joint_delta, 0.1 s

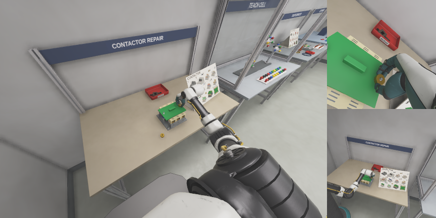R joints 18 40 84 41 -67 -4, 519 -480 115, 0 0 -100, 100 1 0, 20, tips 15 30 124, 24 64 125, 6 66 125, -9 40 61, -20 39 55. Torso joints 455. Base. Head -32 46. Camera 60 -49 708, 59 -36 -72, -52 -85 0

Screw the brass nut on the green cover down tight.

R496430526260457787485t502514496i498491497m500491497r500500498l500500499 B500500500
